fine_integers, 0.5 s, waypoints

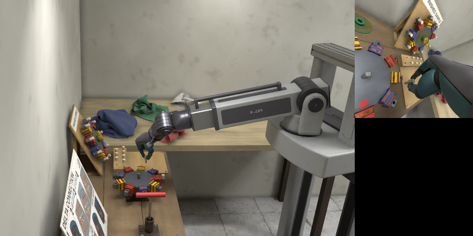R 564 -293 120, -22 -13 -97, 47 -88 1, 0, tips 15 40 121, 16 62 122, 7 32 70, -8 29 64, -17 31 56. Base. Camera 1131 1182 986, -39 -83 -40, -91 40 7
56362,-29278,11995,29557,7443,-3771,0,1538,3972,12129,1617,6201,12212,689,3233,7009,-795,2891,6410,-1718,3092,5650,0,0,0

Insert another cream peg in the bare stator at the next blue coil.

53541,-25023,10818,29638,7216,-3826,0,1731,5317,11573,1797,4915,11911,680,3202,7044,-821,2923,6266,-1665,3089,5726,-7,16,-1
